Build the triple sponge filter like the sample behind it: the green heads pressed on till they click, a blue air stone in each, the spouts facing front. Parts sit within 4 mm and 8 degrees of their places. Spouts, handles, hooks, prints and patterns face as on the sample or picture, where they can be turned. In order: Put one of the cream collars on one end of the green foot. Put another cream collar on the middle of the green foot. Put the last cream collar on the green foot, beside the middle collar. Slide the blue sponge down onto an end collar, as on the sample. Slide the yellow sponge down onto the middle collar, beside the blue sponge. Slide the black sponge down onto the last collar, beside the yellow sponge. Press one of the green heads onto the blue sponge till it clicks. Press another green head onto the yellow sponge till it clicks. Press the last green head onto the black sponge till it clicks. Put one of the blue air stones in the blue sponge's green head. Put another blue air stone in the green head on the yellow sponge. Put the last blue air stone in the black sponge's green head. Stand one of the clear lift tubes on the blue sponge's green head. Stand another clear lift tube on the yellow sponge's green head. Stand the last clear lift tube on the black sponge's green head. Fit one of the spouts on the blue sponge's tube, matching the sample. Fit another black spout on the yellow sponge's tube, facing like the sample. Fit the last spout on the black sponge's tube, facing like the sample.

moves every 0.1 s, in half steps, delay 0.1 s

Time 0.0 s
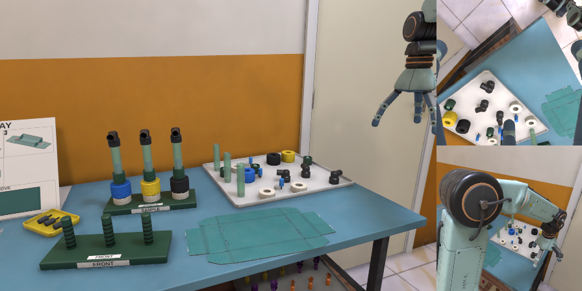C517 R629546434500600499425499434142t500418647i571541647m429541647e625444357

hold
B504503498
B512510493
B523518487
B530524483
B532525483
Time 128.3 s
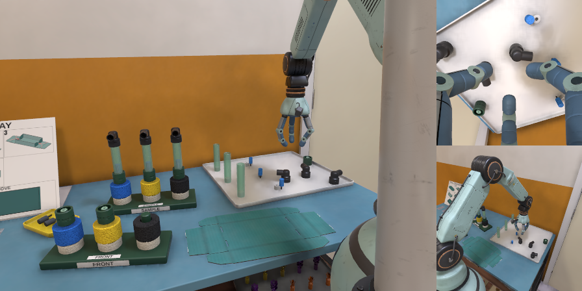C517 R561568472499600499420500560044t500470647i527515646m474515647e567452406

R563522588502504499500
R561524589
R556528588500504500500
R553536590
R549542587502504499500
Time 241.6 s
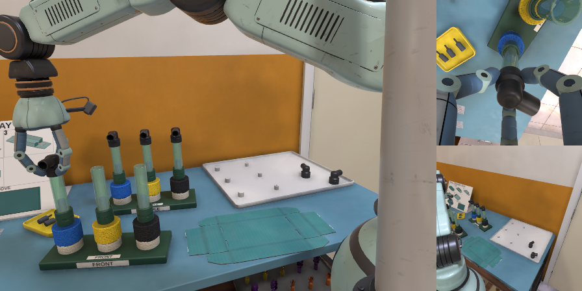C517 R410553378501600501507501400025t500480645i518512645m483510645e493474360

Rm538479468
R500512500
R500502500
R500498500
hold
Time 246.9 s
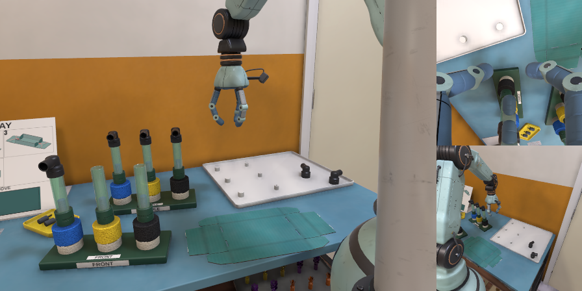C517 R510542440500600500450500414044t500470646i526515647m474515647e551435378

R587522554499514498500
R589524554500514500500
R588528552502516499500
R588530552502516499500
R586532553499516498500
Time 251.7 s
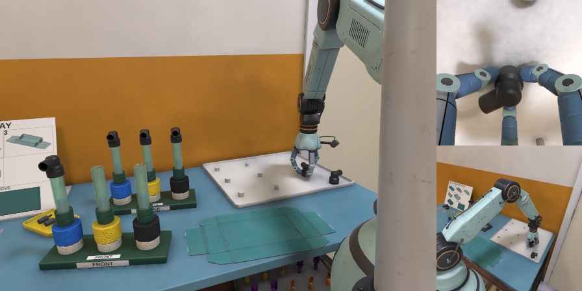C517 R574597480500600499416500446027t500478646i519511646m482511646e572471420

R491436493500526500500
R483426487500532500500
R474424481498534501500
R464426475498536501500
R458432470498538501500
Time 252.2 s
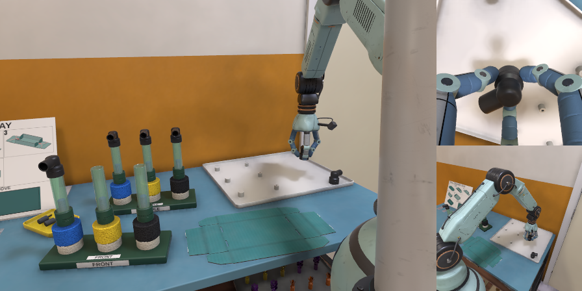C517 R568578476500600499404500472027t500478646i519511646m482511646e569457411

R452436466500538500500
R449442463498536501500
R444448460498536501500
R441452459498536501500m514490492
R439456458498536501500
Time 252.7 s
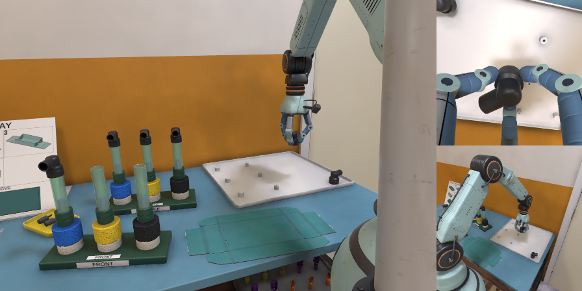C517 R554562465500600499400500507027t500478646i519511646m482511646e563445398

R438460456498536501500
R438464456498536501500
R435464455498536501500
R434468455498536501500
R433470454501536502500
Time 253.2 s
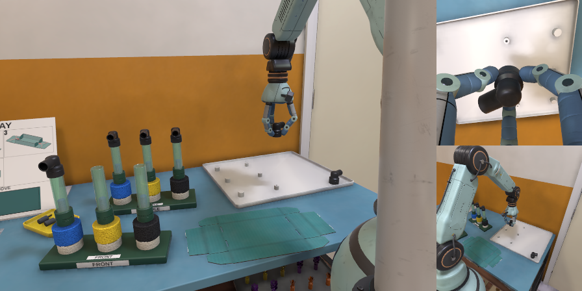C517 R537552453500600498408501540027t500478646i519511646m482510646e557438387

R435472453501538502500
R432474452498538501500
R433476454498536501500i486490493
R433478454499536503500
R432478452499536503500
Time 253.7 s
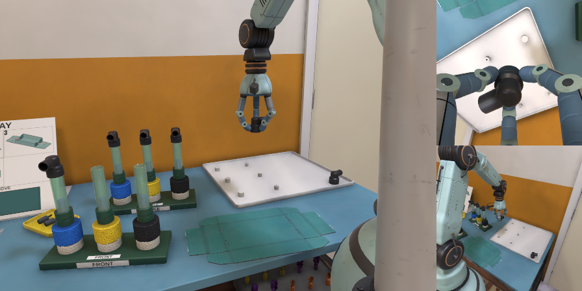C517 R519545440499600499427500569027t500478646i519510646m482510646e553433377

R432480450498536501500
R430482450498538501500
R430484452499536503500
R433484454499536503500
R432484452501538502500
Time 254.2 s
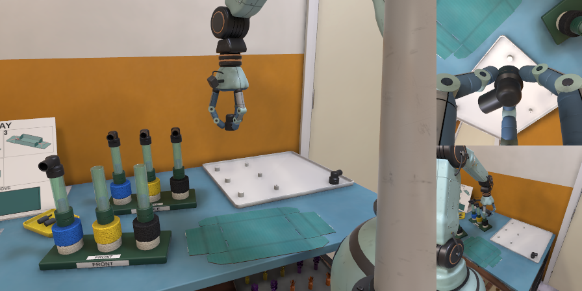C517 R500540426499600499455500589027t500478646i519510646m482510646e549432370

R430488450501536502500
R429488449498536501500
R430490450498536501500
R430490452499538503500
R430492452499536503500
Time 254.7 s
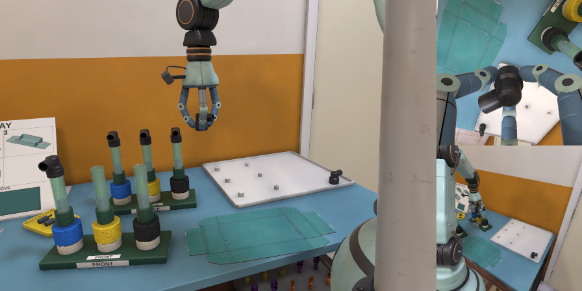C517 R481537412498600500488500599027t500478646i519510646m482510646e544432366

R430494450499536503500
R430496450501536502500
R432496450501536502500
R432498450498536501500
R430498452498536501500
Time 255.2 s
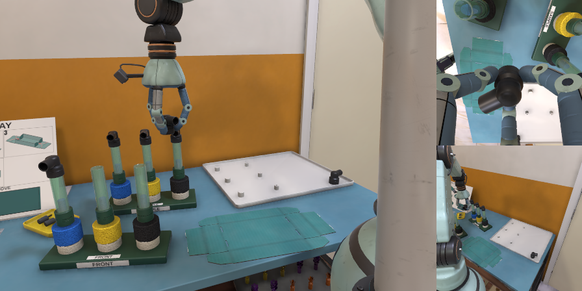C517 R463536398498600501522500598027t500478646i519510646m482510646e535435364

R428500453501536502500
R430502450501538502500
R430506450501538502500
R432512452501536502500
R435518455499534503500
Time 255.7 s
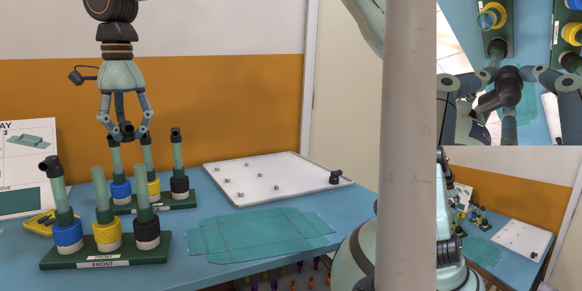C517 R444537384498600502554499584027t500478646i519510646m482510646e522441360

R444522460499530503500
R464526475500522500500
R485526488500512500500
R497516497
hold
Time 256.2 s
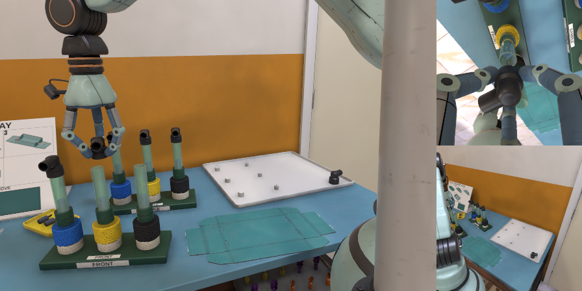C517 R435543378499600503568499574027t500478646i519510646m482510646e515447359

hold
R494508502499500503500
R491514503
R489516504
R489516504498500501500
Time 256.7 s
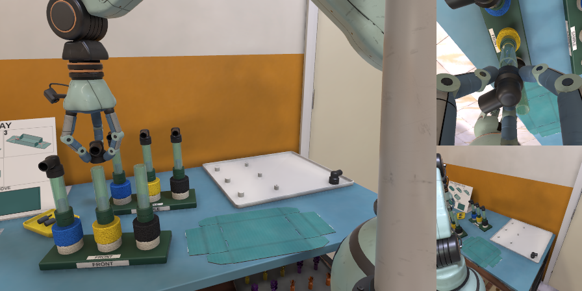C517 R434545379497600502567500574027t500478646i519510646m482510646e513448360

R492514503
R496508501
R500506500t500513494i485491492m513490493
R500506500500502500500
R500504500500510500500
